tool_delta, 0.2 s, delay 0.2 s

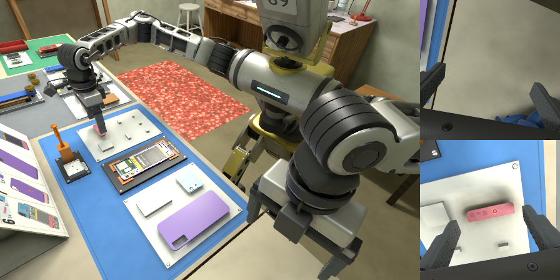R -337 484 613, 0 100 0, -64 0 77, 81. L 126 346 171, 0 100 0, 73 0 -68, 110. Base. Camera 523, 3 66 75, 100 -4 0

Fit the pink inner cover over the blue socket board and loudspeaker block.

R500500513 B500500500
